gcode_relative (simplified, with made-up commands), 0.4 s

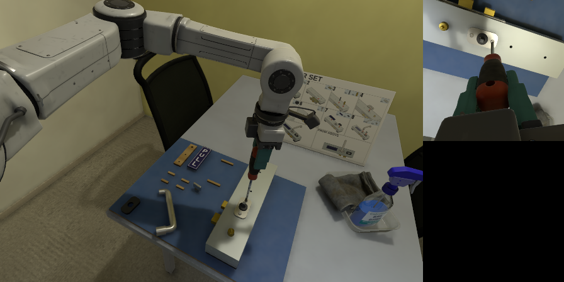R 569 -429 1012, 0 0 -100, 100 -4 0, 32. Base. Camera 165 -265 1415, 76 -8 -65, -5 -100 6

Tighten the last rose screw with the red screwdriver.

G91 G1 X2.8 Y0.5 Z5.8 A0.0 B0.0 C37.4 S22.4
